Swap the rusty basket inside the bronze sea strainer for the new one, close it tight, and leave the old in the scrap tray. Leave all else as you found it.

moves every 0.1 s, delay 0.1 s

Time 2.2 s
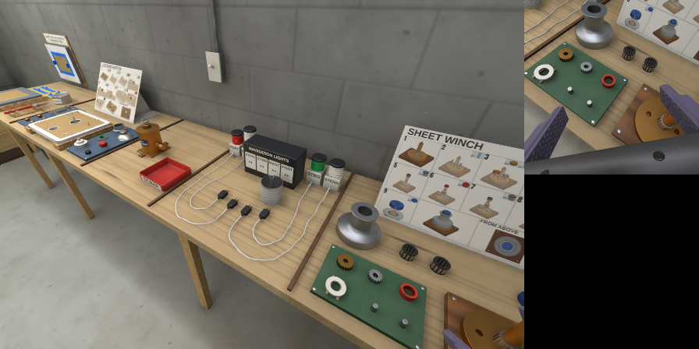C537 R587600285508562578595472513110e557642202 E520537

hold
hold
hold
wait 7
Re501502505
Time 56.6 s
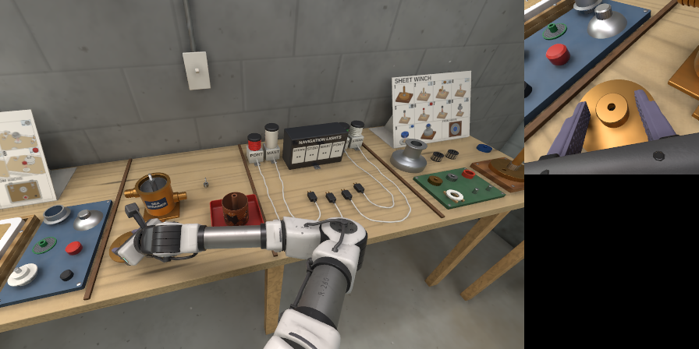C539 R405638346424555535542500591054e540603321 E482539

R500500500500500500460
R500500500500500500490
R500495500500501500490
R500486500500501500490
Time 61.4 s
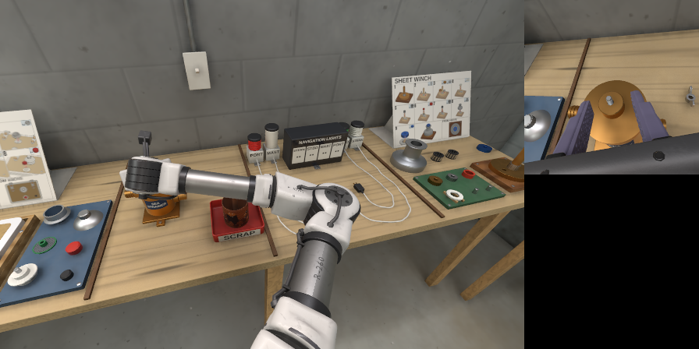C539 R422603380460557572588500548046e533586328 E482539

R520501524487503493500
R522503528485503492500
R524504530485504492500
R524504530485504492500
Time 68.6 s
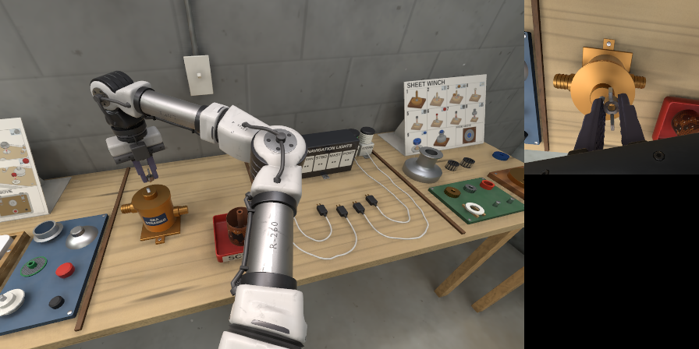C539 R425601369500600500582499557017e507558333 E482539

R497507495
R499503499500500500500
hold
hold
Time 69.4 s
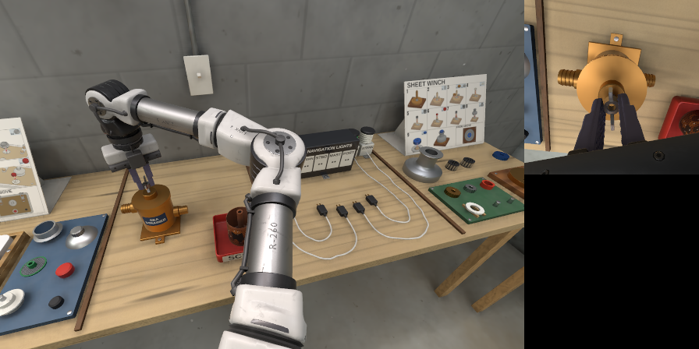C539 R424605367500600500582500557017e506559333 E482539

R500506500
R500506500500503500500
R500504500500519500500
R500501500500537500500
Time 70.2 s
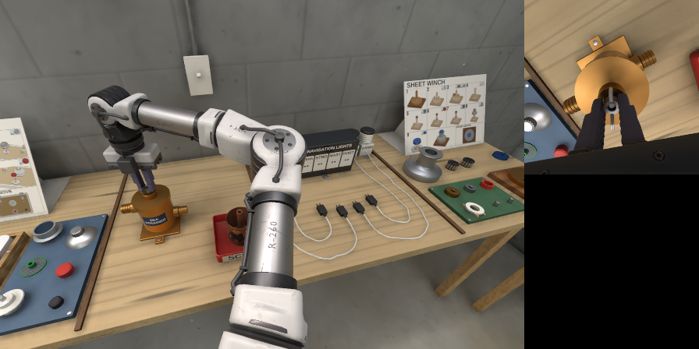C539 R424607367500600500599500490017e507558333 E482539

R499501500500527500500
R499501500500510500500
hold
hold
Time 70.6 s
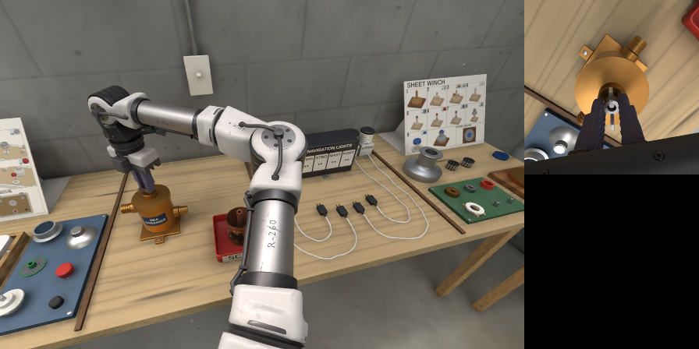C539 R424607367500600500590500457017e507556332 E482539

R499501500500499500540
R499501500500499500540
R499501500500499500540
R499501500500499501540
R499501500500499501540
R500500501500500500533
hold
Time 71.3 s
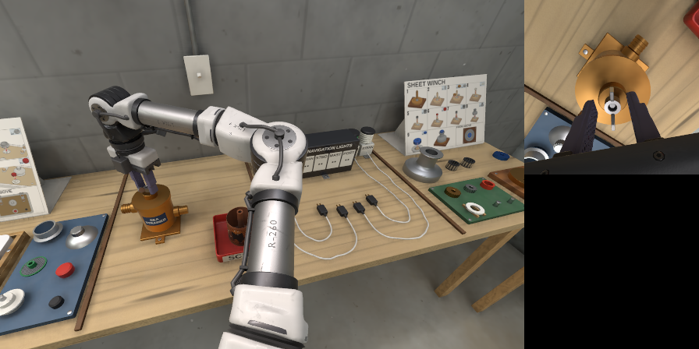C539 R424608367500600500591500458043e507556332 E482539

R500500500
hold
hold
R499499500
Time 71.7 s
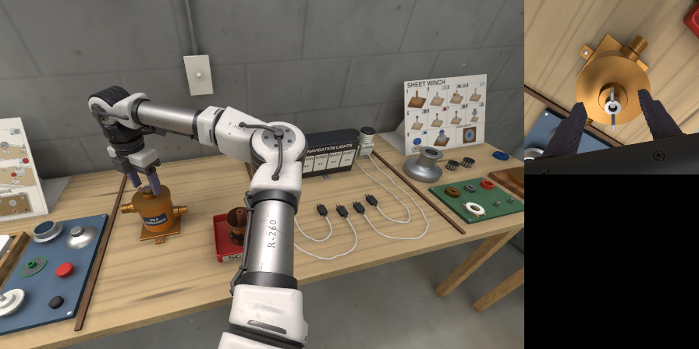C539 R424608367500600500591500458062e507556332 E482539

R492495500
R485492499500499500500
R479494494500497500500
R477498491500494500500
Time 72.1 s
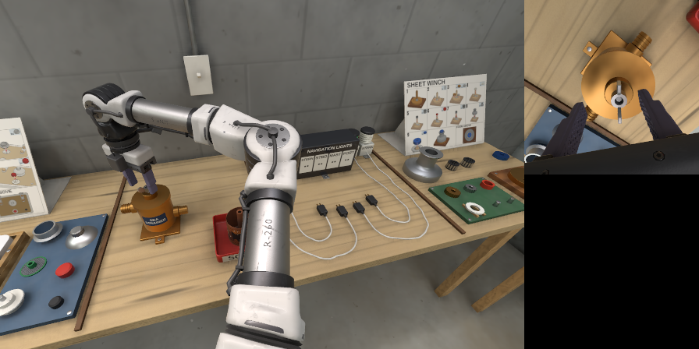C539 R420606367500600500591500458062e504555333 E482539

R477500498500493500500
R480501509500493500500
R489501519500493501500
R500501524501493500500
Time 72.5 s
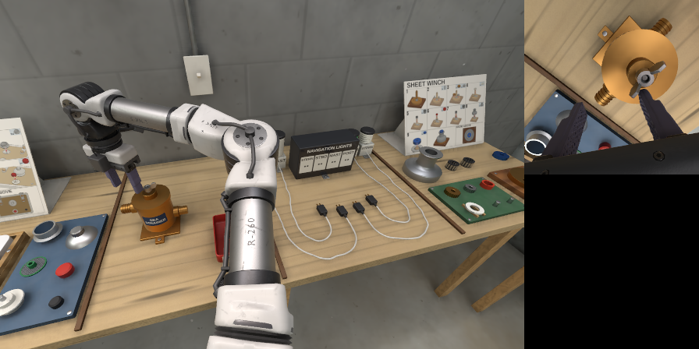C539 R411605366500600499594500467062e494556333 E482539

R511500521501493500500
R519500513500492500500
R522500500500492500500
R520501488501493500500
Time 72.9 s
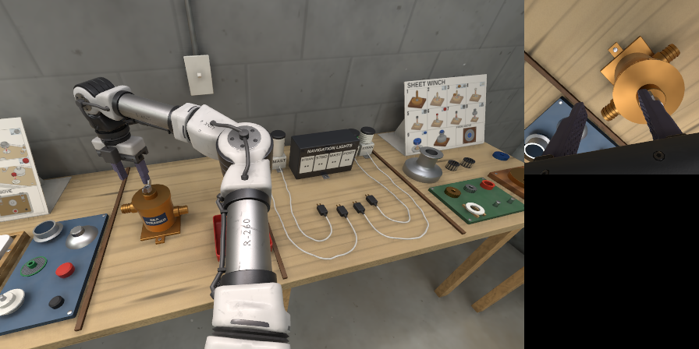C539 R414606374500600500597500477062e494557334 E482539

R513501478500493500500
R503500472500493500500e514500499
R490500474500493500500e499502501
R482500480499493500500
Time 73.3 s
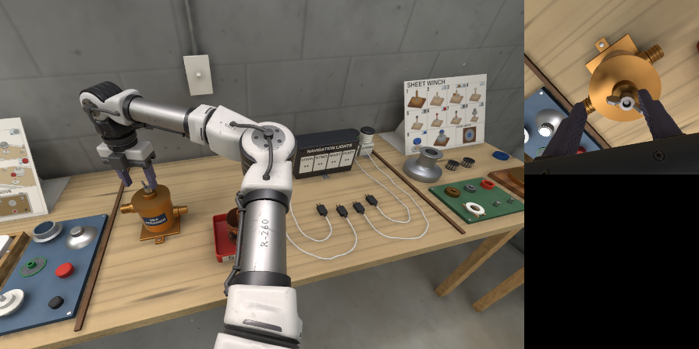C539 R419606366500600500599500488062e503556333 E482539

R478500493499492500500
R478500506500493500500
R485500517500493500500
R496501523500493500500
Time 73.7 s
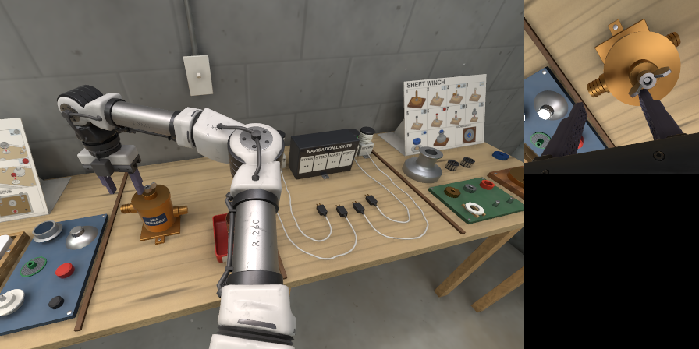C539 R411606363500600500600500499062e496557334 E482539

R508501522500493500500
R517501515500493500500
R522500503501492500500
R522500491501492500500
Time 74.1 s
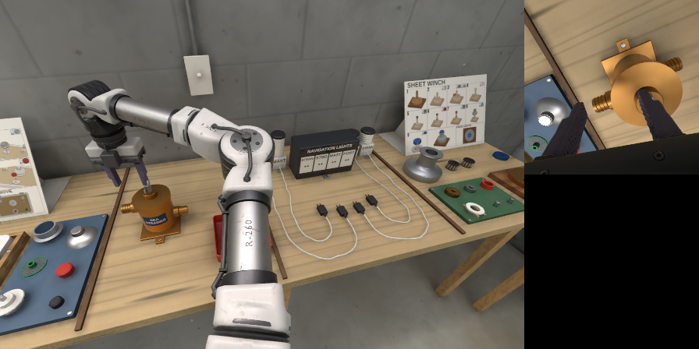C539 R413606371500600499600500510061e495558334 E482539

R517500480500493500500
R508500473500493500500
R495500473500493500500
R485500479499493500500
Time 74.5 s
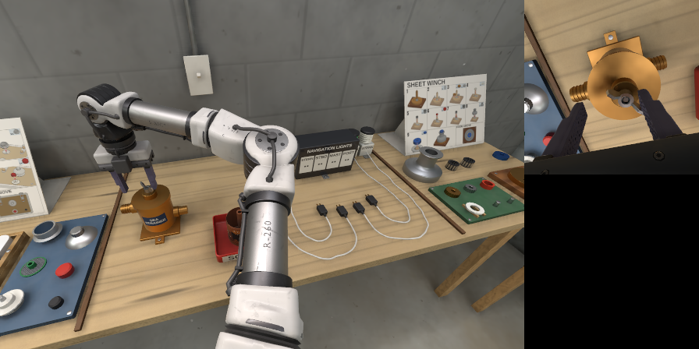C539 R420606364500600500598500521062e504558333 E482539

R480500492499493499500
R478500503500493500500
R483500515500493500500
R492501522500493500500
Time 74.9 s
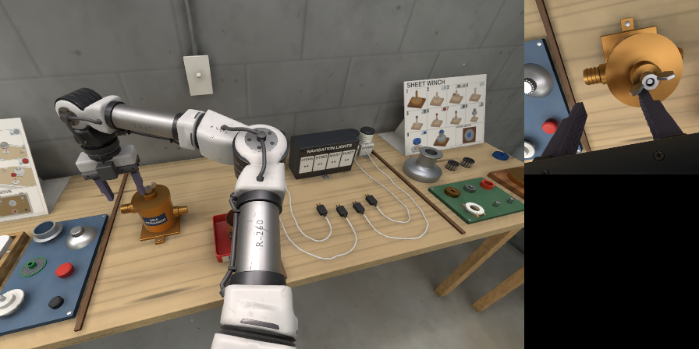C539 R412606360500600500595500531062e498558334 E482539

R503501523500493501500
R514500517500492501500
R522500506501492500500
R525500494501493500500
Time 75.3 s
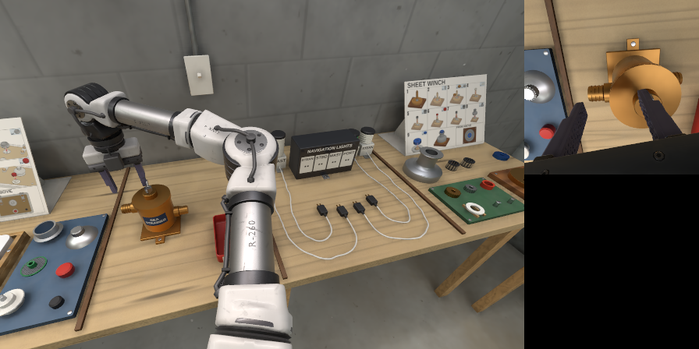C539 R413606368500600499591501541061e496559334 E482539

R521500483500493500500
R513500475500493499500
R500500473500493499500
R488500478500493500500
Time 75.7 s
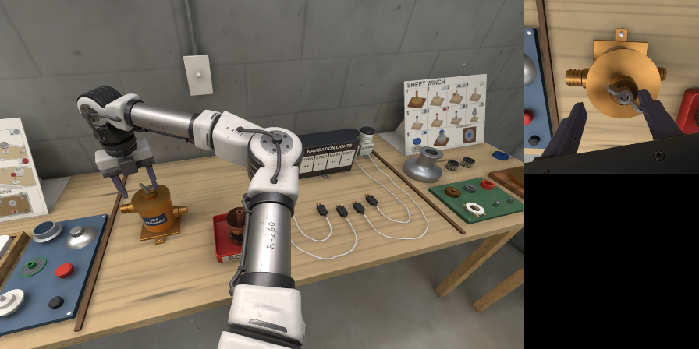C539 R421606362500600500586500551062e506559333 E482539

R480500490499493500500
R477500500499493500500
R481500512500493500500
R488501521500492500500
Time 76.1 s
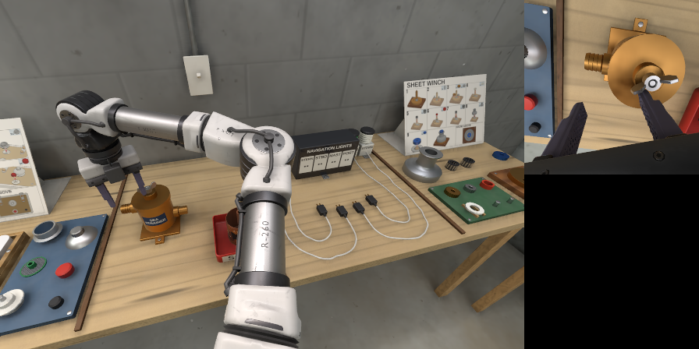C539 R414606357500600500580500560062e501559334 E482539

R500501523500492500500
R512501518500493501500
R522500508500493501500
R527500498501493500500
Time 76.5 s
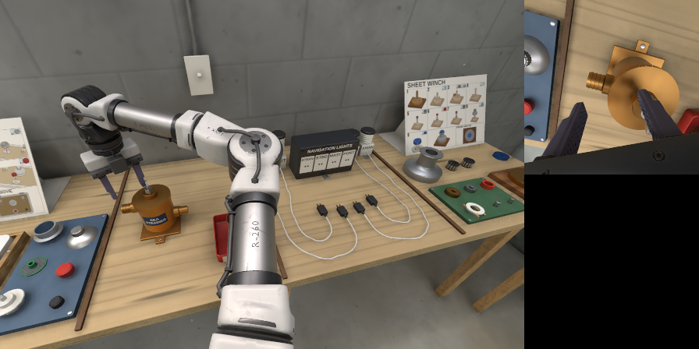C539 R414607365500600499573500568061e498560334 E482539

R524500487501493499500
R518500481500494499500e521503498
R510502494499496500500
R503504512
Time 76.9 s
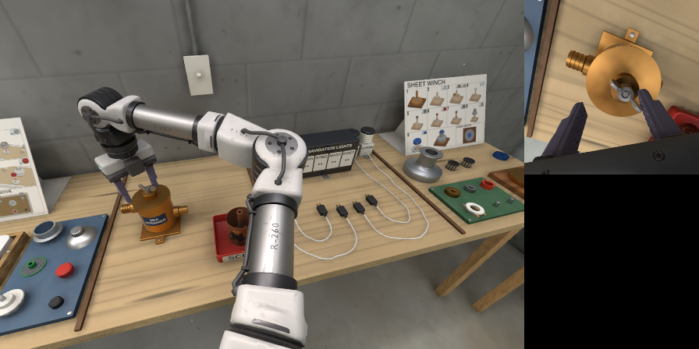C539 R423607361500600501566500576062e508560333 E482539

R500504518
R499503514
R500501507
hold
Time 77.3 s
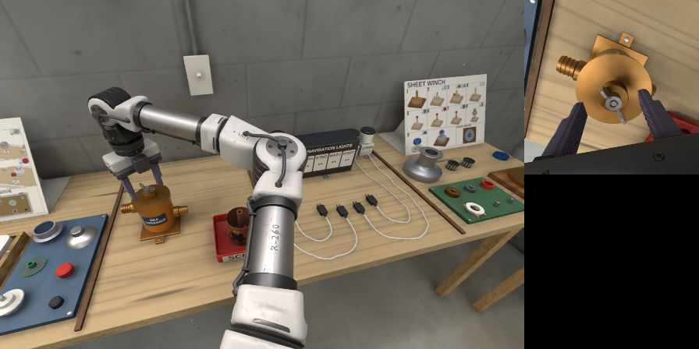C539 R424608366500600499564501576062e507562334 E482539

hold
R500500500501500500460
R500500500500500500460
R500500500500500500460
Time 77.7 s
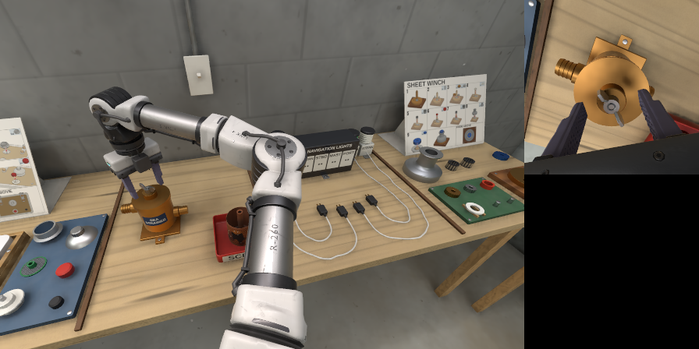C539 R424608367500600500564500576062e507562334 E482539

hold
R500500500500500500460
R500500500500500500460
R500500500500500500469
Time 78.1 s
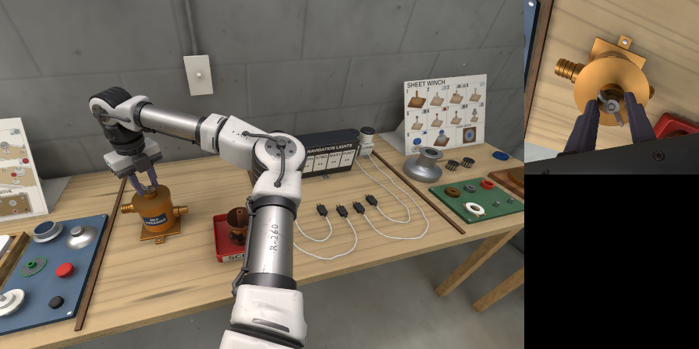C539 R424608367500600500565500576024e507562334 E482539

hold
hold
hold
R500500500500511500500
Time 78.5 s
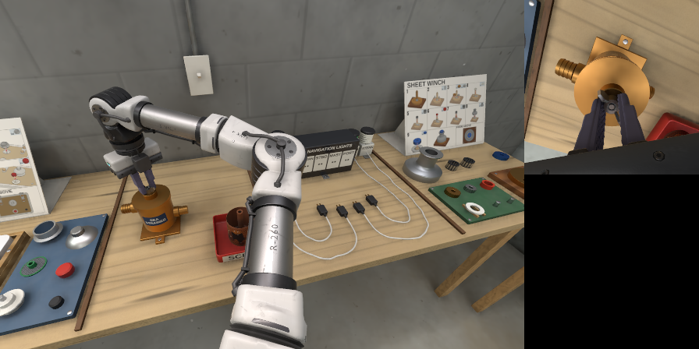C539 R424608367500600500564500576017e507562334 E482539

R500500500500531500500
R500500500500545500500
R500500500500550500500
R500500500500550500500
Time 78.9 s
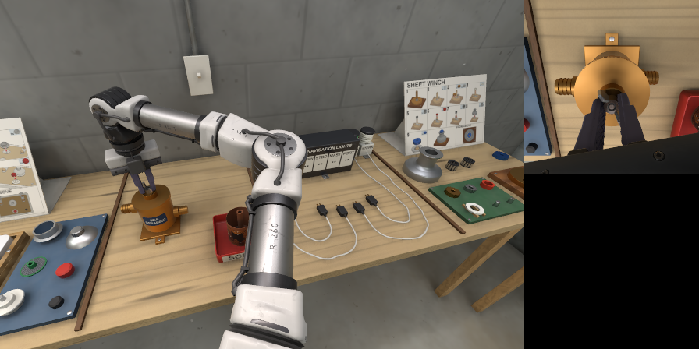C539 R424608367500600500593500537017e507560334 E482539

R500500500500550500500
R500500500500550500500
R500500500500551500500
R499500500500546500500
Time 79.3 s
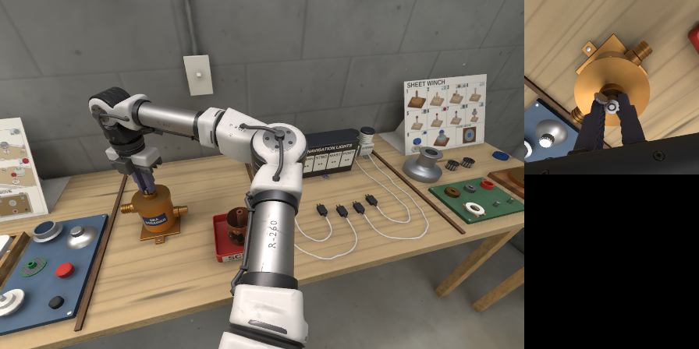C539 R424608367500600500594500465017e507557333 E482539

R499500500500538501500
R499500501500526501500
R499500501500513500500
R499500501500506500500
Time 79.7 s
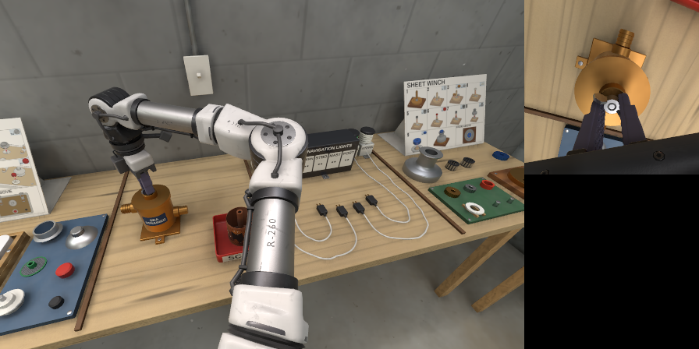C539 R424608367500600500570500428018e507554332 E482539

hold
hold
R499500500500504501540
R499500500500504501540
R499500500500504500540
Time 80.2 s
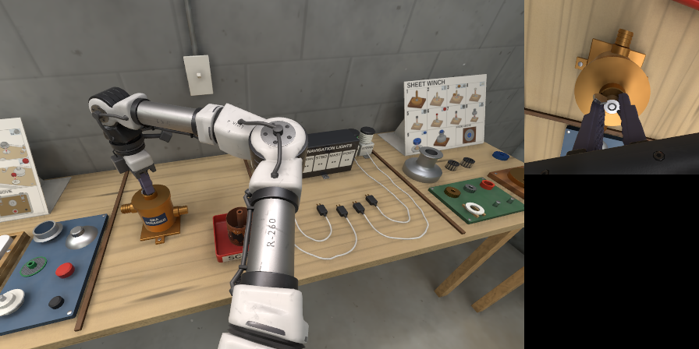C539 R424608367500600500569500427019e507554332 E482539

R499500500500503500540
R500500501500502500534
hold
hold
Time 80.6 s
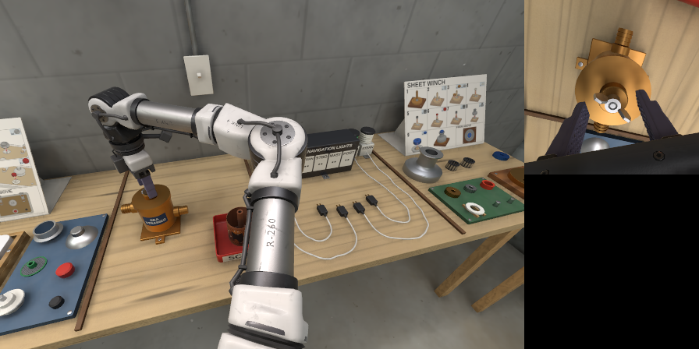C539 R424608367500600500567500426062e507554332 E482539

hold
R500494499
R500485499e500497499
R501478499501500501500
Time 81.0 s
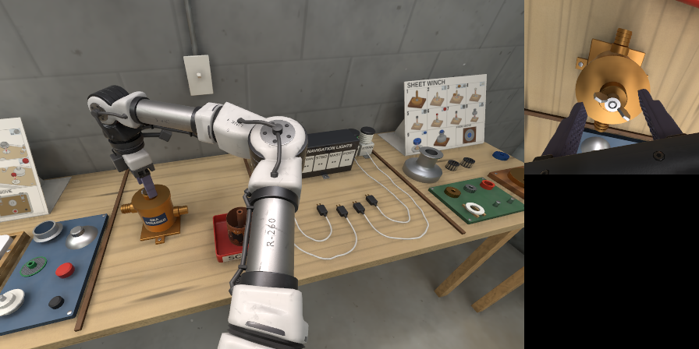C539 R424606367500600500567500426062e507553332 E482539

R501476498504500502500
R503478495508500504500
R505483491511500507500e526492492
R506487489514500508500e532502493
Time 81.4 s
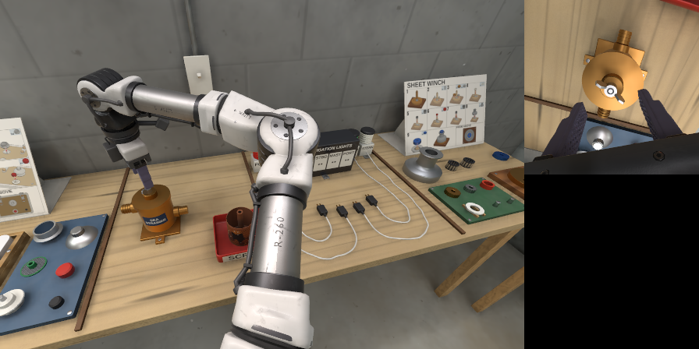C539 R425597365496600509567509426062e510549330 E482539

R507490489515500509500e533505493
R506490489515500509500e532501490
R507490488516500509500e530496487
R507489488516500509500e529496486
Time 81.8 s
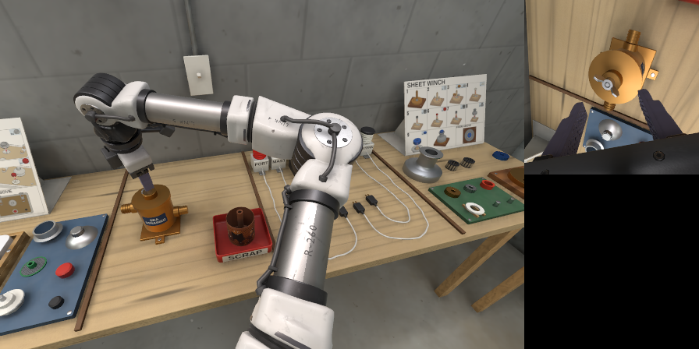C539 R427592360483593531564535431062e524549326 E482539

R507489488515500509500
R507490488515500508500e524503489
R507490488515500508500e521514494
R506490490513500508500e518517496
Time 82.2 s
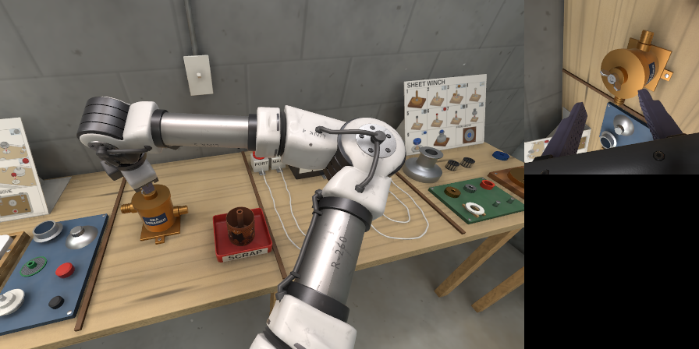C539 R430587355472581552558558442062e536548320 E482539

R504493493510500506500
R502496495506500503500
hold
hold
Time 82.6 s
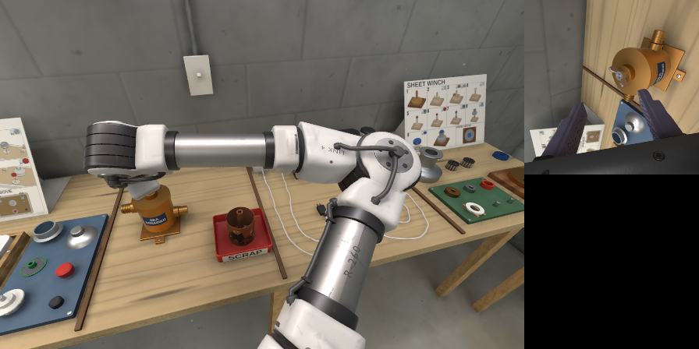C539 R432585352466571562553569450062e542553318 E482539

R500500500500500500500
hold
hold
hold
hold
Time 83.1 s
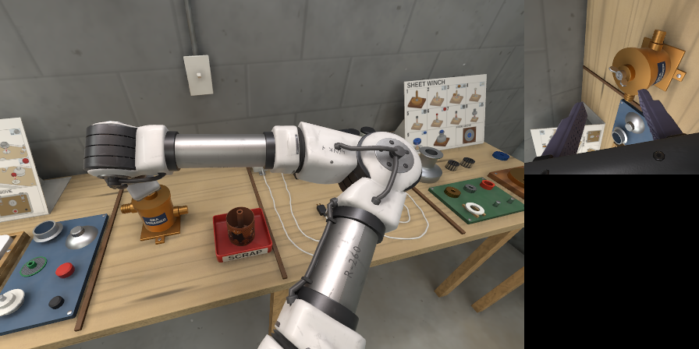C539 R432585352466571562553569450062e542553318 E482539

hold
hold
hold
hold
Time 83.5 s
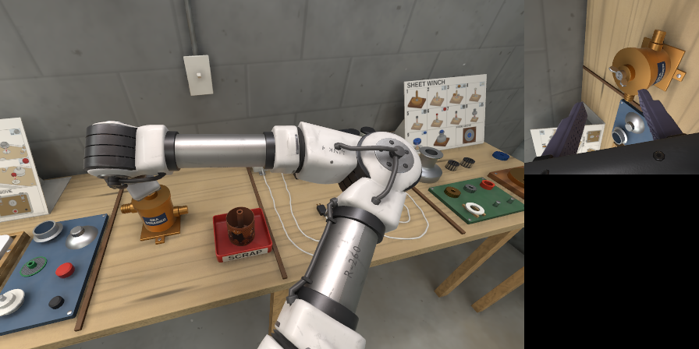C539 R432585352466571562553569450062e542553318 E482539

hold
hold
hold
hold
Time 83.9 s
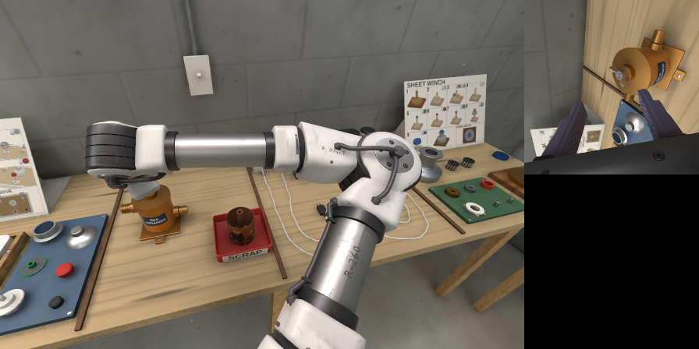C539 R432585352466571562553569450062e542553318 E482539

done
